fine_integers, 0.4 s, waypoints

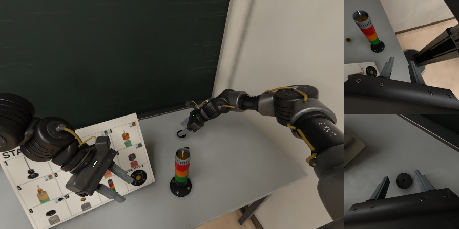R 678 -245 49, 32 56 -77, 87 -49 0, 69. L 349 39 241, -32 -56 -77, -87 50 0, 40. Base. Head -17 41. Camera 131 -25 659, 72 -22 -66, -29 -96 0
67830,-24529,4930,-23046,-13399,-8392,6867,34856,3880,24068,12518,-21618,4534,3979,0,0,0,-2961,7166

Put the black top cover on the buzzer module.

67896,-24515,2078,-23046,-13403,-8396,6867,34858,3890,24066,12519,-21616,4534,3979,3,2,-1,-2949,7164
